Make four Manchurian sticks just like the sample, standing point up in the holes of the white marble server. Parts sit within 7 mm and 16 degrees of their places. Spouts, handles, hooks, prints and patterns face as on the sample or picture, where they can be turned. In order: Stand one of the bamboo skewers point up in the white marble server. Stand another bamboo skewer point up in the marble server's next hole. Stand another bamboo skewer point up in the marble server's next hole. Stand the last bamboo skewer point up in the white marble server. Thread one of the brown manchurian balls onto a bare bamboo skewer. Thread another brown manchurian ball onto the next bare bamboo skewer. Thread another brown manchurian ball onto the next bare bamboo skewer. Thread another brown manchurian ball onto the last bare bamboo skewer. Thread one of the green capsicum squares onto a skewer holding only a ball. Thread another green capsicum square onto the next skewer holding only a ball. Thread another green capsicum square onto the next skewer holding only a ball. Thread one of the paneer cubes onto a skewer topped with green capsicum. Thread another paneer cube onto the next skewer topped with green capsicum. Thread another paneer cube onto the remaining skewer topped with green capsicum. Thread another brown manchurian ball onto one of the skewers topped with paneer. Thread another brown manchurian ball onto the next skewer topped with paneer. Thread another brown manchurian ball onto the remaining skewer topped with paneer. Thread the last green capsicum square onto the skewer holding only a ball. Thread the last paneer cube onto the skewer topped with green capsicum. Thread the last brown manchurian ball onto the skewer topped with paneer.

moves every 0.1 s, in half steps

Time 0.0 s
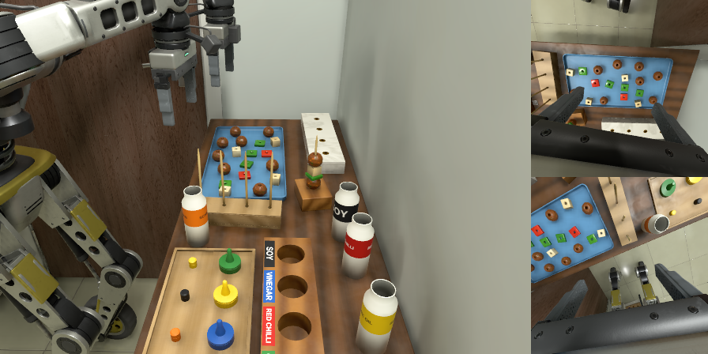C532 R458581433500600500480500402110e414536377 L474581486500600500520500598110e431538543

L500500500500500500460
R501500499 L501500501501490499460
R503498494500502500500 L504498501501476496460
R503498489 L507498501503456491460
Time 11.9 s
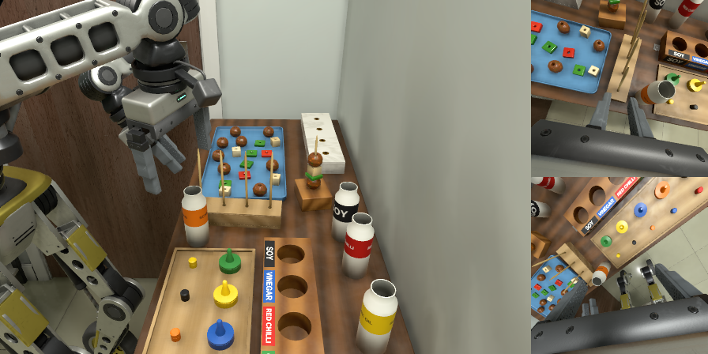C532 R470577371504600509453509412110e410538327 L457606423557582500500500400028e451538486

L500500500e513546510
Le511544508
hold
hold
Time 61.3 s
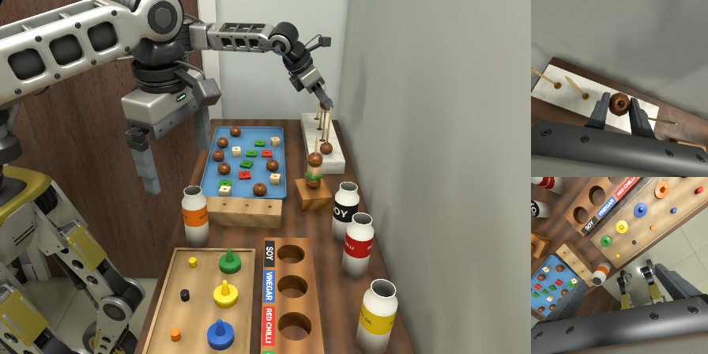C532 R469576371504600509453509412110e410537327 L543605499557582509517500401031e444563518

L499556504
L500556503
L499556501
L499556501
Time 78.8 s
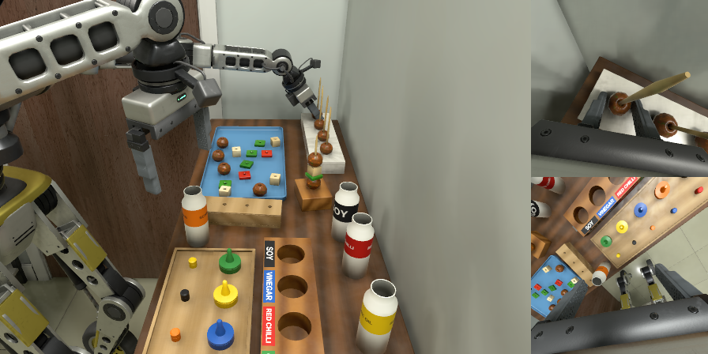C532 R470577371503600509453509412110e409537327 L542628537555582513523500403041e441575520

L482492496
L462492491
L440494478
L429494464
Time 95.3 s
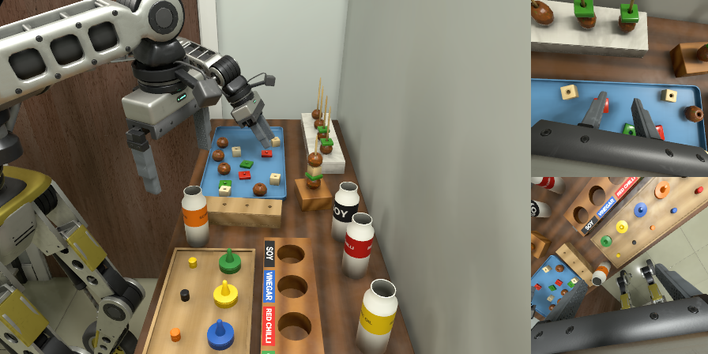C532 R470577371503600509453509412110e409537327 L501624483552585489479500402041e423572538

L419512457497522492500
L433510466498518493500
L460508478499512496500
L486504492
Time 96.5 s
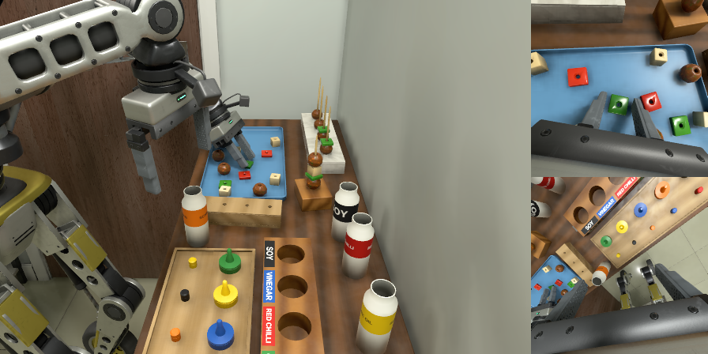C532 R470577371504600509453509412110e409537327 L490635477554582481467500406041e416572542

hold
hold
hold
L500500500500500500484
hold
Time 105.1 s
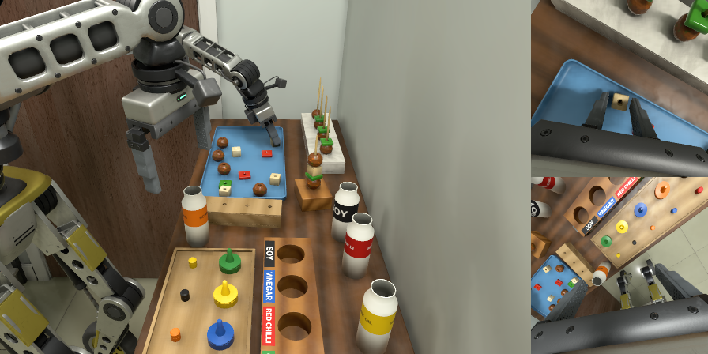C532 R470577371504600509453509412110e409537327 L508635507538592511527500404035e427563536

L500518500
L500508500
L500502500
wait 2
L500500500500500500485
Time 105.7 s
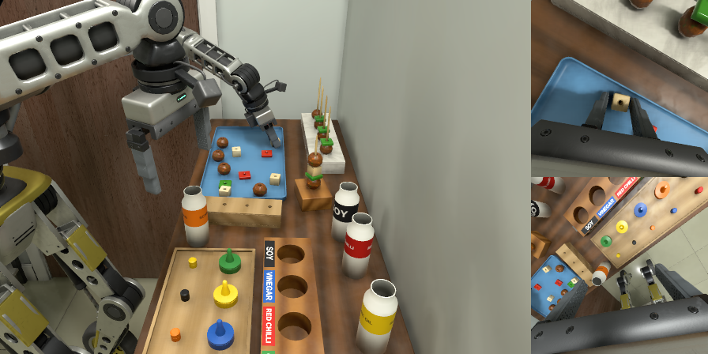C532 R470577371503600509453509412110e410537327 L508636507538592511527500404035e427563535

hold
hold
hold
L500486500
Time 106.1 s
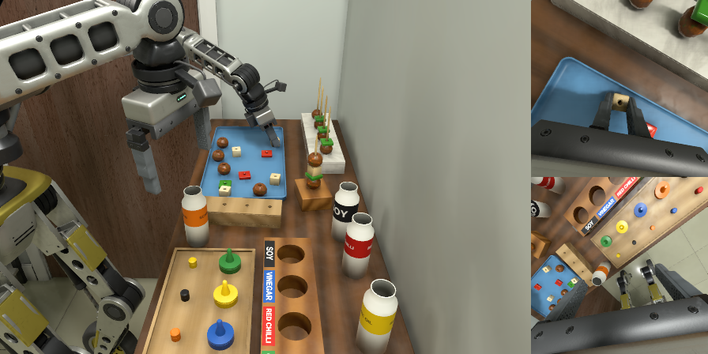C532 R470577371504600509453509412110e410537327 L508636507538592511527500404023e427563535

L500460500500500500496
L507434493500502500500
L517416480500506500500
L529410464500508500500
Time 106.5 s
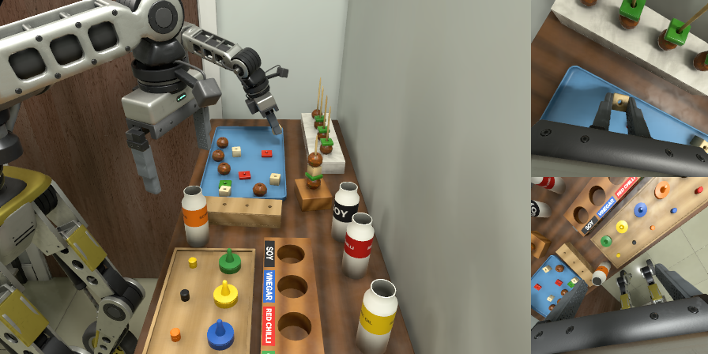C532 R470576371504600509453509412110e410537327 L510623505538592510525500403022e427560536

L539414451500508500500
L546420444500510500500
L549426441500510500500e546466450
L550428440500510500500
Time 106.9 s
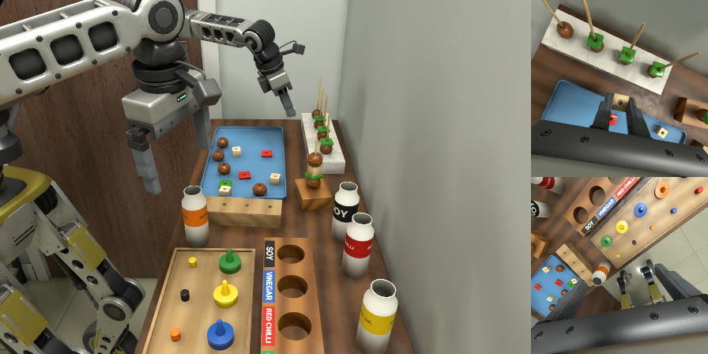C532 R470577371504600509453509412110e410537327 L519606494538592507518500402022e436555527

L551428438500510500500
L547434443500508500500
L540442453501508499500
L528462468
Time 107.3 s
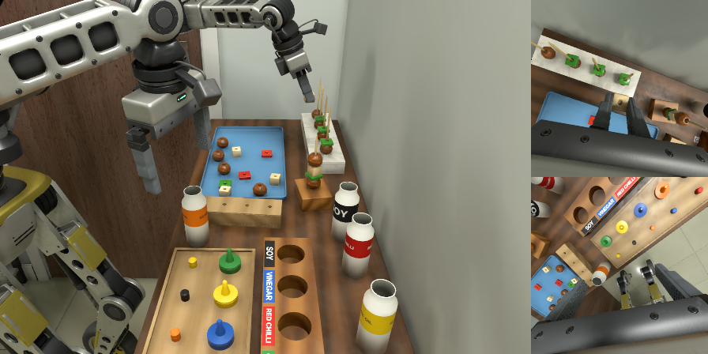C532 R470577371504600509453509412110e410537327 L529591481539592504511500401022e445549513

L514484486
L503496497
hold
hold
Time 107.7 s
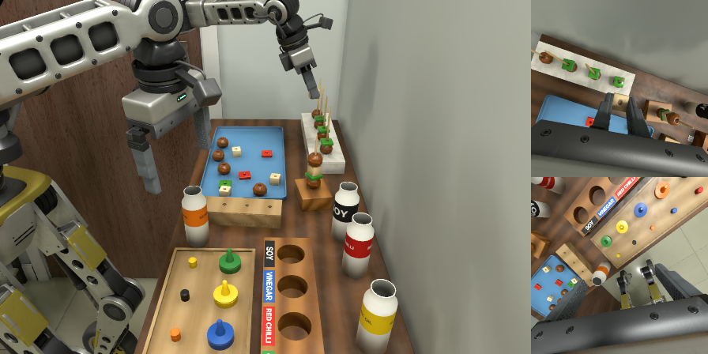C532 R470577371504600509453509412110e410537327 L531589480539592504511500401022e446548511

L533502504
L562506505
L552522501
L528532500
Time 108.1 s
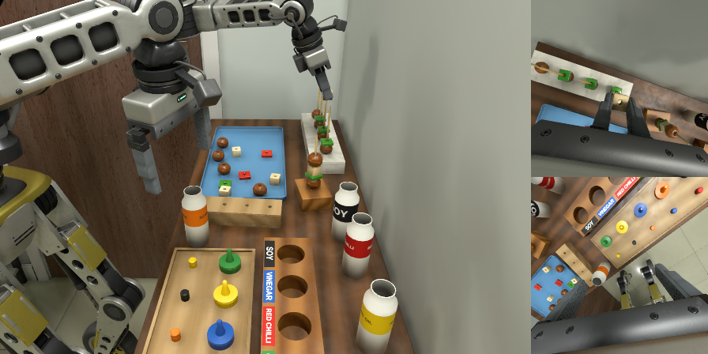C532 R470577371503600509453509412110e410537327 L540591480539592504511500401022e451549501

L511532503
L504528501
L500528500
L500528500
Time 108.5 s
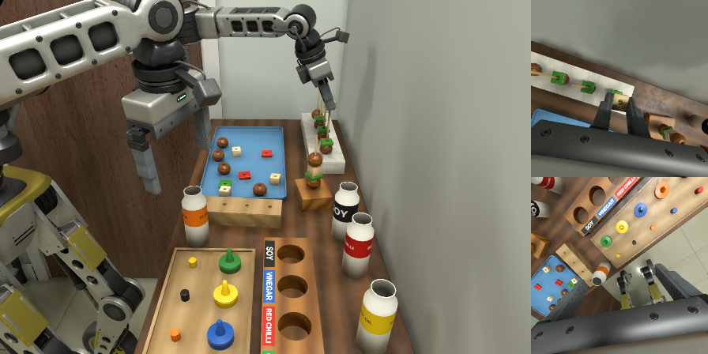C532 R470577371504600509453509412110e410537327 L541597480539592504511500401022e451552500

L500538503
L500546503
L500552503
L500554503
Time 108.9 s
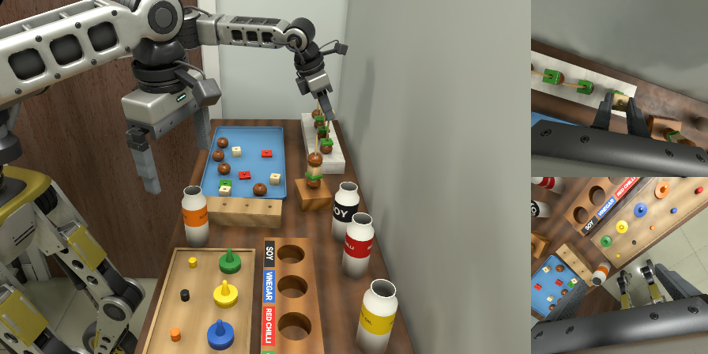C532 R469576371504600509453509412110e410537327 L541605480540592504511500401022e451556501

L500556503
L499556501
L499556501
L499552501
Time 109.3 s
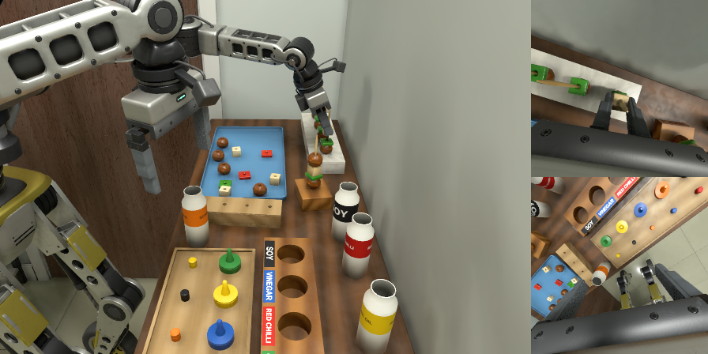C532 R469576371504600509453509412110e410537327 L541615480540592504511500401022e452560502

L499534501
L499516501
hold
hold
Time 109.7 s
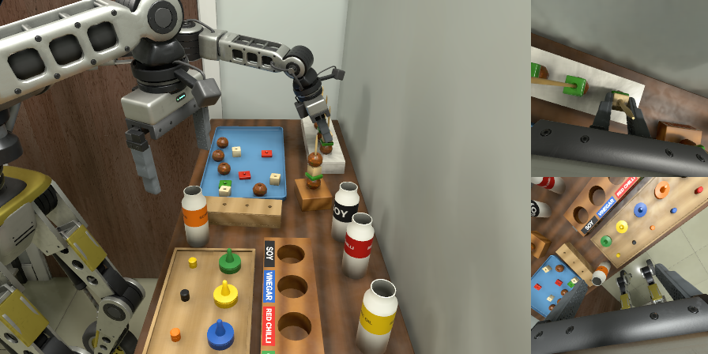C532 R469576371504600509453509412110e410537327 L541619480540592504511500401022e452562501

L500504503500500503513
L496502501
L480498497
L462492494500502500500
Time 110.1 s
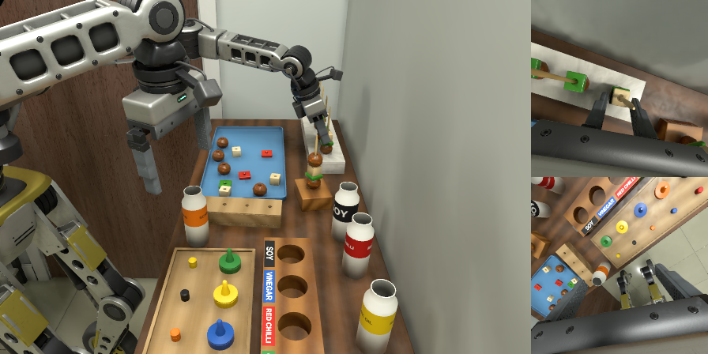C532 R470577371503600509453509412110e410537327 L538619480539592504510500401035e451562503

L442496480500510494500
L430506463500518489500
L427516449500522486500
L430522437500524486500e475500540
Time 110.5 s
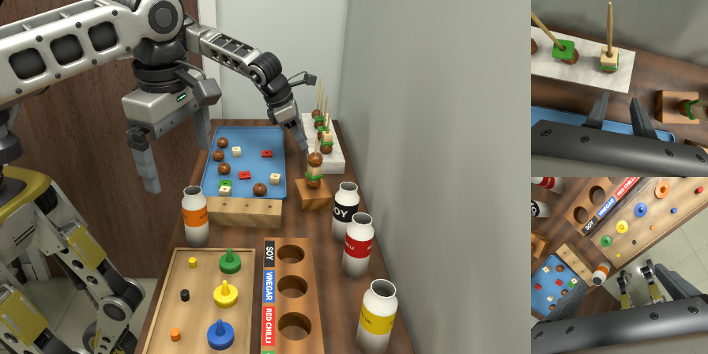C532 R470576371503600509453509412110e410537327 L524620471547588499497500400035e444560517

Re500500500 L431524430498524484500e482502527
L433524432497524486500e486506520
L441522443497522489500
L455514454498518490500
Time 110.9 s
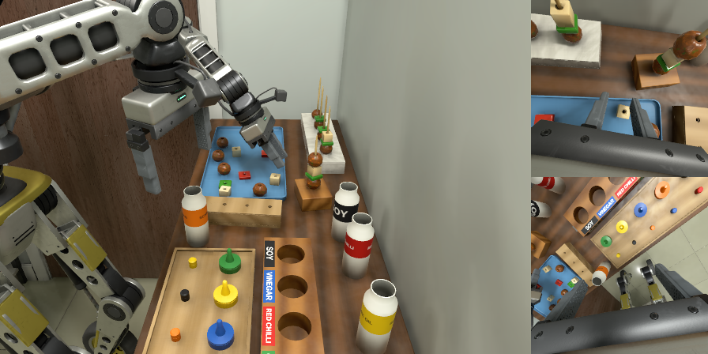C532 R470576371504600509453509412110e410537327 L510625458555583489480500402035e441561522

L474510475
L491504492
hold
hold
L501518499
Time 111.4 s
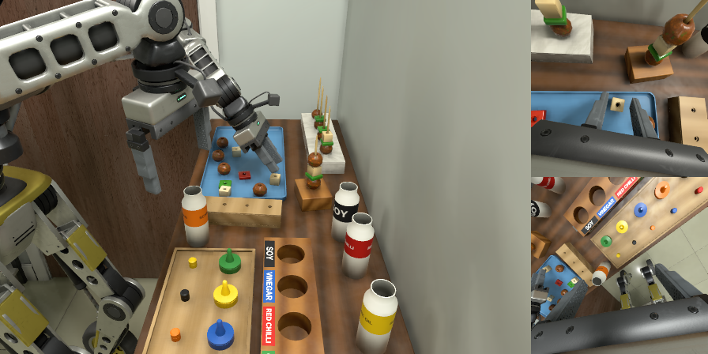C532 R470577371504600509453509412110e410537327 L508626456556582488478500402035e441562522

L501536499500498500500
L500540500
L500534500
L500526500
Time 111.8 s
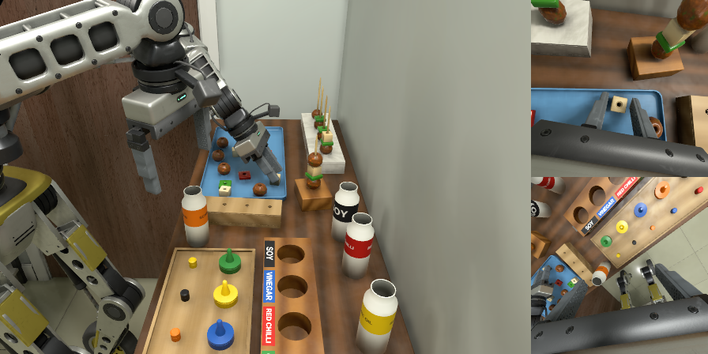C532 R470577371504600509453509412110e410537327 L508633456556582488479500402035e441566521

L500518500
L500510500
hold
hold
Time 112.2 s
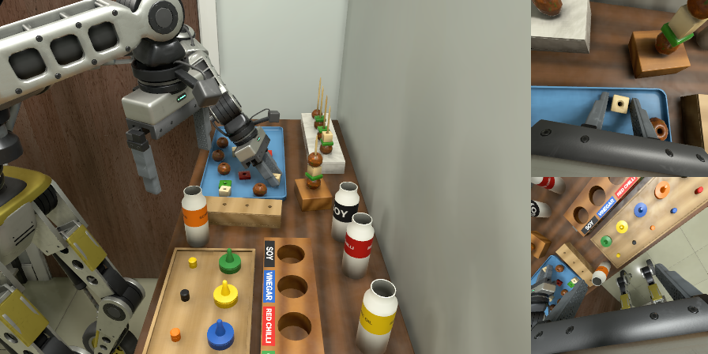C532 R470577371504600509453509412110e410537327 L508636456556582488479500402035e442567520

L500500500500500500484
hold
hold
hold
L500496500
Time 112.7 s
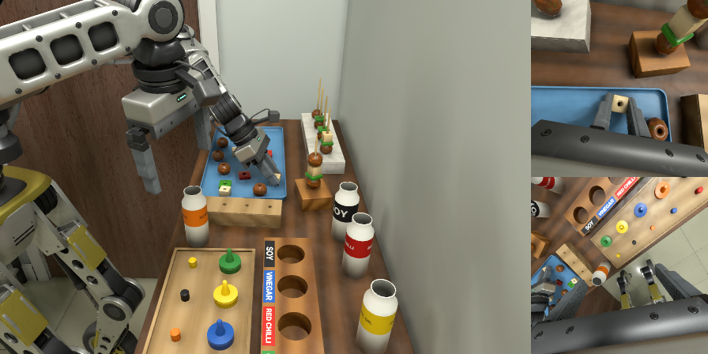C532 R470577371504600509453509412110e410537327 L508636455556582488479500402022e442567520

L500474500500500500496
Re500502500 L503448503e494474509
L509428517500494500500e492466514
L517418534500488500500e486468517
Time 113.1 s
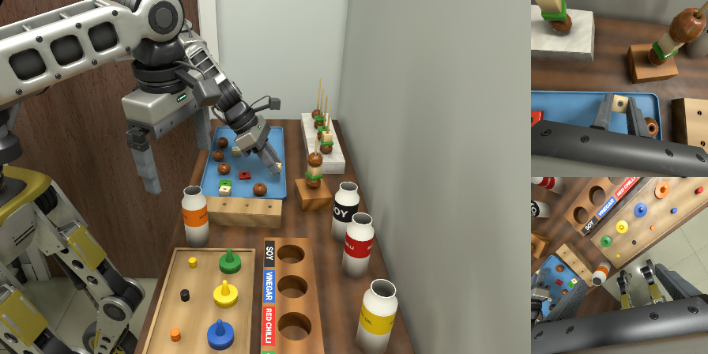C532 R470577371503600509453509412110e410537327 L509626457556582489481500402022e441562522

L529420553500486500500e482472521
L538428564500486500500e482474519
L541436573500484500500
L541440576500484500500
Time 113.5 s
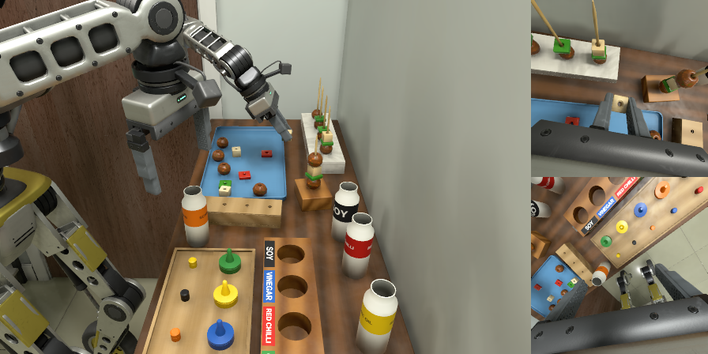C532 R470577371503600509452509413110e410538327 L516610470557582495492500400022e437557526

L544440576500486500500
L544442576500486500500
L542442577501484499500
L541446576501484499500
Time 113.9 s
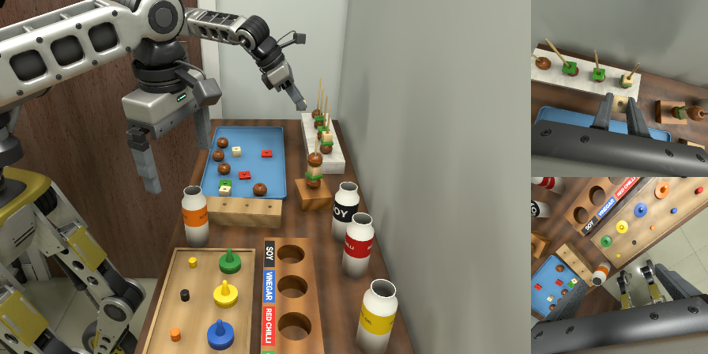C532 R470576371504600509453509412110e410538327 L526597487557582501503500400022e435554528

L536450566500488500500
L529462550500490500500
L517478528
L506492508
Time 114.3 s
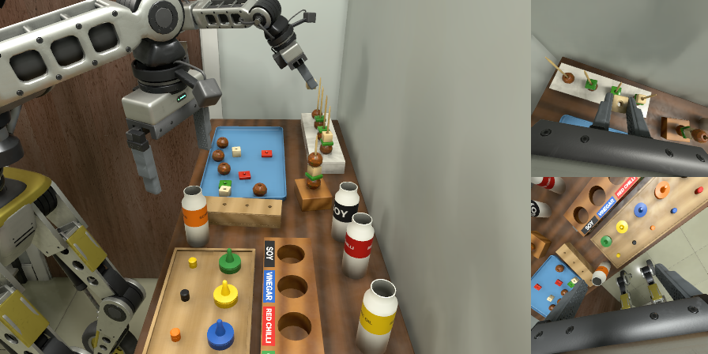C532 R470577371504600509453509412110e410538327 L532589498557582505510499401022e436552526

hold
hold
hold
hold
L533500501
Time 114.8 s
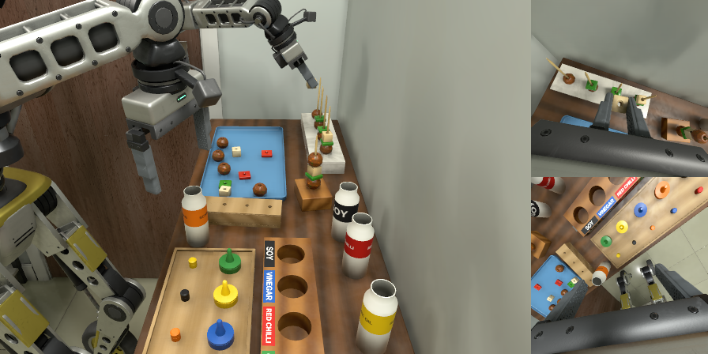C532 R469576371504600509453509412110e410538327 L533589499557582506510500401022e436552526

L561504503
L555518501
L533532501
L514532503
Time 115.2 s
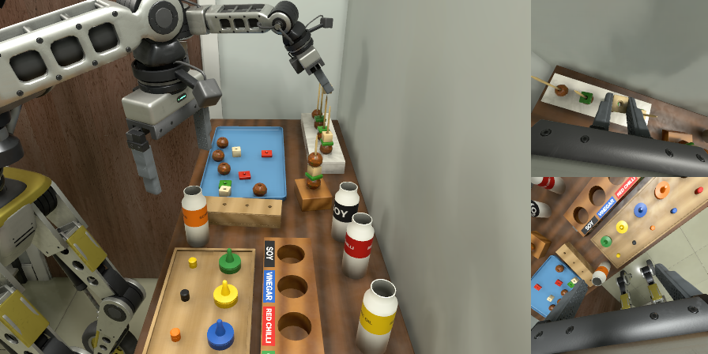C532 R470577371504600509453509412110e410538327 L543593499557582505510500401022e443554518

L504528501
L500526500
L499528501
L497536503
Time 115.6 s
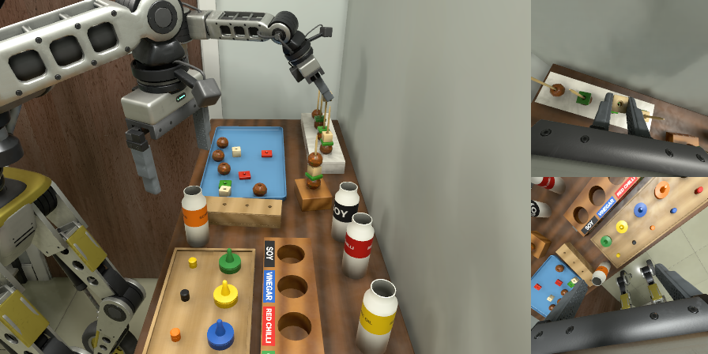C532 R469576371504600509453509412110e410538327 L543598499558581505510499401022e443556518

L497546503
L497552500
L497554500
L499556501
